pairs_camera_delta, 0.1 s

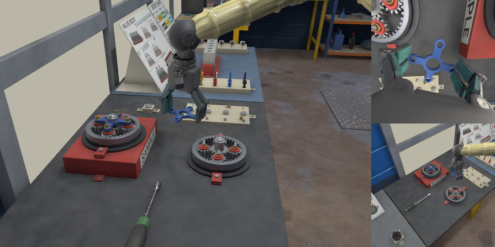R -6 -30 977, -2 88 48, -89 -23 39, 99. Base. Camera 509, 0 -88 -47

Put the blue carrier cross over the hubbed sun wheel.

position x=+38 y=+18 z=-47 rotation rx=-0.3 ry=-6.4 rz=-3.8 grip=-10 | base forward=+0 left=+0 turn_left=+0.0
